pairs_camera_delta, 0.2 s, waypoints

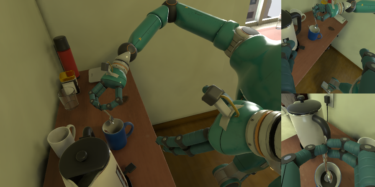R -130 50 599, -35 86 -38, -90 -19 40, 0, tips 0 -10 129, 12 6 130, -12 5 130. L 96 46 379, -41 -3 91, 65 -71 27, 126, tips 0 75 145, 12 -74 147, -12 -74 147. Camera 583, -11 -80 -59

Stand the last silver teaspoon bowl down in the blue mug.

R: position x=+4 y=+27 z=+21 rotation rx=+0.1 ry=+0.0 rz=+0.0 thumb thumb_x=+0 thumb_y=+5 thumb_z=-4 index index_x=+0 index_y=-3 index_z=-2 middle middle_x=+0 middle_y=-3 middle_z=-1 | L: position x=+0 y=+0 z=+0
